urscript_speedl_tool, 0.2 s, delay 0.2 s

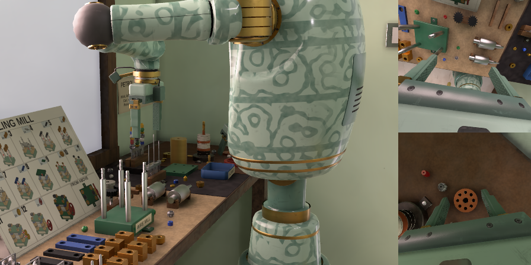R 115 474 2131, -29 87 40, 81 0 59, 68. L -134 270 1459, -1 100 0, 35 1 93, 110. Base. Camera 491, 0 19 98, 100 -1 0

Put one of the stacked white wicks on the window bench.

speedl(in_tool([0.097, -0.007, -0.167, 0.00, 0.00, 0.00]), a=5) # right
rq_move(104) # right
speedl(in_tool([0.000, 0.000, 0.000, 0.00, 0.00, 0.00]), a=5) # left
rq_move(0) # left
set_base([0.000, 0.000, 0.00])
